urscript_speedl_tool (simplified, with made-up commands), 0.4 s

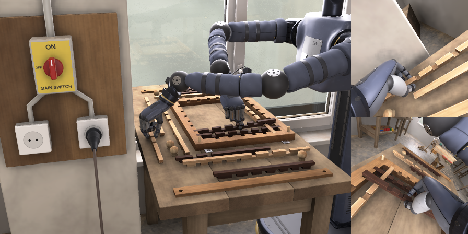R 224 556 1313, 13 99 -4, 22 -7 -97, 3, tips 15 33 124, 16 57 126, 6 45 63, -10 43 56, -22 42 51. L -96 570 1269, 0 100 0, 98 0 20, 5, tips 15 -33 124, 15 -62 125, 7 -44 74, -10 -40 66, -21 -39 60. Base. Camera 587, -1 37 93, 100 2 0

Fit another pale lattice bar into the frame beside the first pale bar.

right: speedl(in_tool([-0.001, -0.003, 0.011, 0.00, -0.18, 0.03]), a=5)
right: rq_move(255)
right: set_thumb([0.000, 0.000, 0.000])
right: set_index([0.000, 0.000, 0.000])
right: set_middle([0.000, 0.000, 0.000])
right: set_ring([0.000, 0.000, 0.000])
right: set_little([0.000, 0.000, 0.000])
left: speedl(in_tool([0.000, 0.000, 0.000, 0.00, 0.00, 0.00]), a=5)
left: rq_move(255)
left: set_thumb([0.000, -0.008, 0.000])
left: set_index([0.002, 0.007, -0.001])
left: set_middle([0.000, 0.000, 0.000])
left: set_ring([0.000, 0.000, 0.000])
left: set_little([0.000, 0.000, 0.000])
set_base([0.000, 0.000, 0.000])
